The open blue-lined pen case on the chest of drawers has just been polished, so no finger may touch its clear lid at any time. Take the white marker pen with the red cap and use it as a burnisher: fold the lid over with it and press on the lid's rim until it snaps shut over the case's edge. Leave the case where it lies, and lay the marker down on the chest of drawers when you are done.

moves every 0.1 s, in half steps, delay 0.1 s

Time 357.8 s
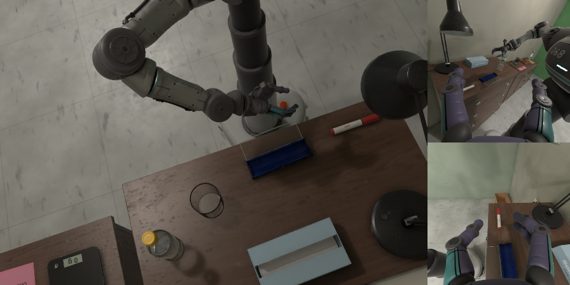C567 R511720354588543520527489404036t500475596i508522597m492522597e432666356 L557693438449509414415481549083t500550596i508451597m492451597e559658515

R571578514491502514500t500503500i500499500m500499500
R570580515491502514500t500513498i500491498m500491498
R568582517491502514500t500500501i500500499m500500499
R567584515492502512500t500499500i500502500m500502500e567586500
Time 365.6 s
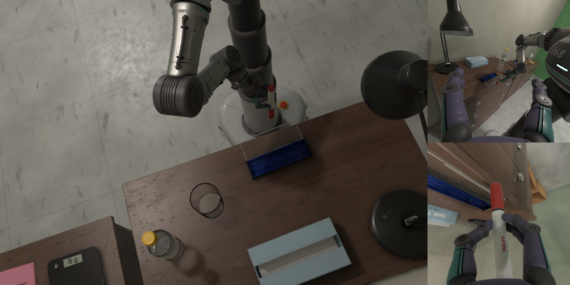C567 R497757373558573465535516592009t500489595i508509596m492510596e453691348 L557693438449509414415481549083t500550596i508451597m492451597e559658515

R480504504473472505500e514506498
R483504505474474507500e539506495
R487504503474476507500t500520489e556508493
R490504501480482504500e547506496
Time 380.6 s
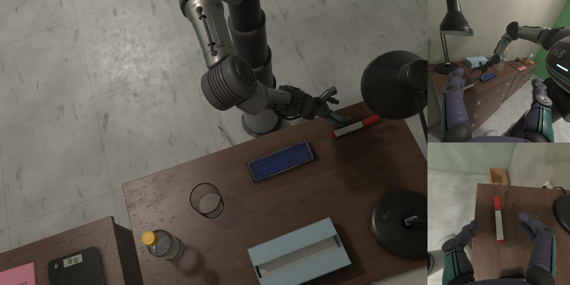C567 R542753362576564509529479407050t500469596i508530597m492530596e481679347 L557693438449509414415481549083t500550596i508451597m492451597e559658515

hold
hold
hold
hold
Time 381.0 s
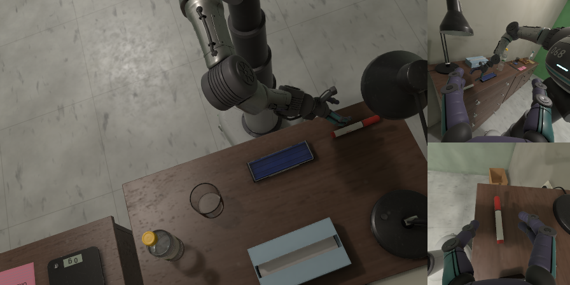C567 R542754362576564509529479407050t500469596i508530597m492530596e481679347 L557693438449509414415481549083t500550596i508451597m492451597e559658515

hold
hold
hold
hold
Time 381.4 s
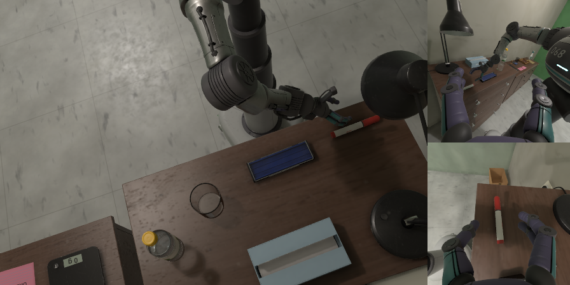C567 R542754362576564509529479407050t500469596i508530597m492530596e481679347 L557693438449509414415481549083t500550596i508451597m492451597e559658515

done
